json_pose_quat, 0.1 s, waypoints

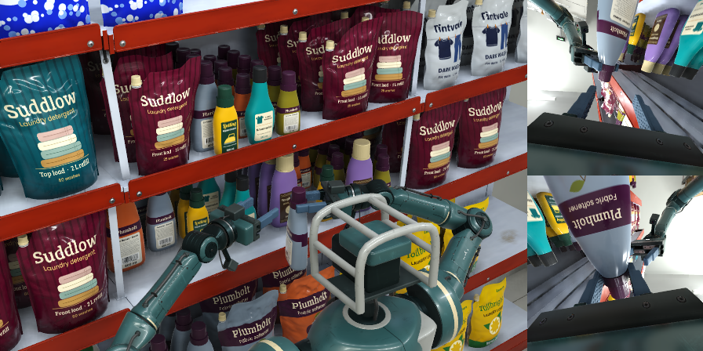R 359 -62 1246, 37 93 0, -93 37 0, 42. L 354 50 1271, 29 -96 0, 96 29 1, 66. Base. Camera -830 854 2121, 73 -50 -47, -56 -83 0
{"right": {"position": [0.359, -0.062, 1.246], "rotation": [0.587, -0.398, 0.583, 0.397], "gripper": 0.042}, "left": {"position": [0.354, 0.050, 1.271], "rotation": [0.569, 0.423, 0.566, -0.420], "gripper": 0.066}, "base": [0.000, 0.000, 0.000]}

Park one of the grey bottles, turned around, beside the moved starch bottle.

{"right": {"position": [0.375, -0.109, 1.246], "rotation": [0.628, -0.330, 0.624, 0.328], "gripper": 0.032}, "left": {"position": [0.379, 0.069, 1.261], "rotation": [0.605, 0.369, 0.603, -0.368]}}
